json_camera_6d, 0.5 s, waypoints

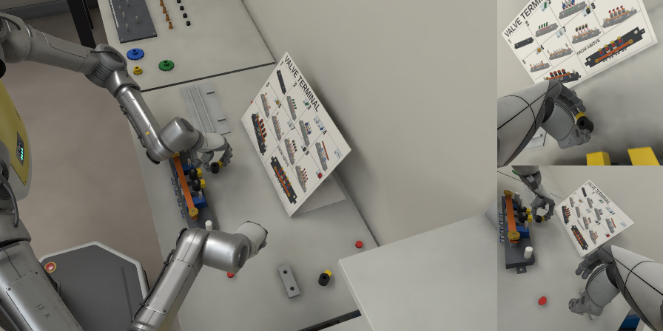R -8 218 1180, -3 60 80, 51 -68 52, 49, tips 13 18 134, 26 83 136, 7 83 135, -11 44 71. L -100 -3 1475, -2 60 80, -81 45 -36, 35, tips 14 -24 134, 26 -75 136, 7 -75 135, -11 -46 60. Base. Camera 1221, 2 -60 -80
{"right": {"position": [-0.008, 0.218, 1.180], "rotation": [-0.857, -0.426, 0.290, 0.515, -0.680, 0.522], "gripper": 0.049, "thumb": [0.013, 0.018, 0.134], "index": [0.026, 0.083, 0.136], "middle": [0.007, 0.083, 0.135], "ring": [-0.011, 0.044, 0.071]}, "left": {"position": [-0.100, -0.003, 1.475], "rotation": [0.580, 0.661, -0.476, -0.814, 0.454, -0.362], "gripper": 0.035, "thumb": [0.014, -0.024, 0.134], "index": [0.026, -0.075, 0.136], "middle": [0.007, -0.075, 0.135], "ring": [-0.011, -0.046, 0.060]}, "base": [0.000, 0.000, 0.000]}

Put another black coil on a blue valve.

{"right": {"position": [0.054, 0.218, 1.174], "rotation": [-0.844, -0.424, 0.329, 0.537, -0.673, 0.509], "gripper": 0.050, "thumb": [0.013, 0.017, 0.134], "index": [0.025, 0.084, 0.136], "middle": [0.007, 0.083, 0.135], "ring": [-0.011, 0.044, 0.070]}, "left": {"position": [-0.122, -0.045, 1.405], "rotation": [0.484, 0.701, -0.524, -0.875, 0.378, -0.303], "gripper": 0.020, "thumb": [0.015, -0.037, 0.131], "index": [0.025, -0.070, 0.134], "middle": [0.007, -0.068, 0.133], "ring": [-0.011, -0.047, 0.060]}, "base": [0.000, 0.000, 0.000]}
